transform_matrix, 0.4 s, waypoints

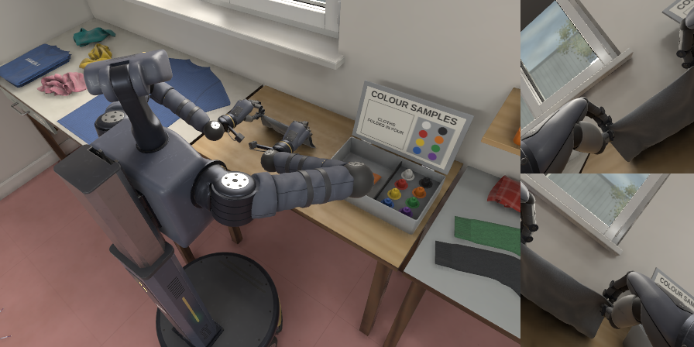R 559 -89 93, 72 3 -69, 69 1 72, 0, tips 16 42 122, 23 56 125, 6 55 124, -10 42 56, -22 42 51. L 568 119 91, 72 -10 -69, -69 6 -72, 0, tips 17 -44 122, 23 -57 124, 7 -56 124, -10 -43 56, -22 -42 51. Base. Camera -259 -649 1006, 47 47 -75, 61 -79 -11
right matrix: -0.025 0.691 0.722 0.559 1.000 0.009 0.027 -0.089 0.012 0.723 -0.691 0.093; gripper: 0.000; thumb: 0.016 0.042 0.122; index: 0.023 0.056 0.125; middle: 0.006 0.055 0.124; ring: -0.010 0.042 0.056; little: -0.022 0.042 0.051
left matrix: -0.111 -0.688 0.717 0.568 -0.994 0.060 -0.096 0.119 0.023 -0.723 -0.691 0.091; gripper: 0.000; thumb: 0.017 -0.044 0.122; index: 0.023 -0.057 0.124; middle: 0.007 -0.056 0.124; ring: -0.010 -0.043 0.056; little: -0.022 -0.042 0.051
base: 0.000 0.000 0.000

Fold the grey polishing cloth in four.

right matrix: -0.025 0.691 0.722 0.549 1.000 0.009 0.027 -0.088 0.012 0.723 -0.691 0.087; thumb: 0.018 0.058 0.116; index: 0.022 0.049 0.122; middle: 0.006 0.048 0.120; ring: -0.010 0.043 0.056
left matrix: -0.112 -0.688 0.717 0.558 -0.993 0.060 -0.096 0.119 0.023 -0.723 -0.690 0.085; thumb: 0.019 -0.065 0.112; index: 0.022 -0.046 0.120; middle: 0.006 -0.045 0.119; little: -0.021 -0.041 0.051
